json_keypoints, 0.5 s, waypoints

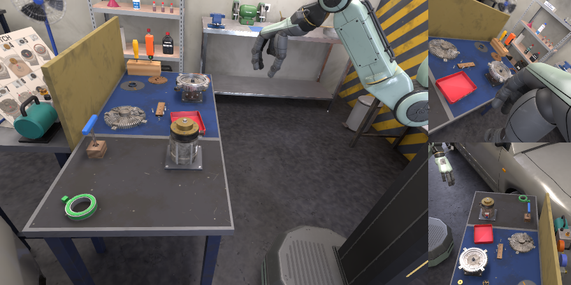R 501 -159 339, 7 -4 -100, 65 -76 7, 37, tips 20 27 149, 31 82 150, 8 83 150, -14 48 80. Base. Camera 604 580 582, 3 -79 -61, -99 -11 9
{"arm": {"points": [492.8, -154.7, 458.2, 482.5, -138.0, 336.5, 519.1, -181.0, 340.7], "thumb": [19.7, 27.1, 148.8], "index": [30.6, 82.3, 150.1], "middle": [7.8, 83.4, 149.9], "ring": [-13.6, 48.4, 80.0]}, "base": [0.0, 0.0, 0.000]}

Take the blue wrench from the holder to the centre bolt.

{"arm": {"points": [497.5, -49.1, 410.5, 473.5, -42.5, 290.2, 524.1, -56.6, 290.8], "thumb": [18.9, 30.8, 148.5], "index": [30.5, 81.3, 150.0], "middle": [7.8, 81.3, 149.9], "ring": [-13.1, 48.5, 79.7]}}
